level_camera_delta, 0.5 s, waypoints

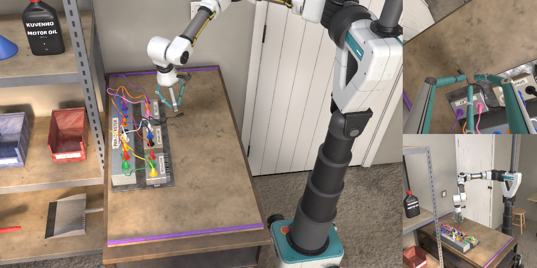R -87 1120 1309, 13 98 12, -72 18 -67, 23, tips 0 -18 199, 16 9 199, -15 9 199. Base. Camera 1229, 1 70 72, 100 -2 0

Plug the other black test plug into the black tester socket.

R504541525506485494497t500501501i499500501m501499500 B500500500
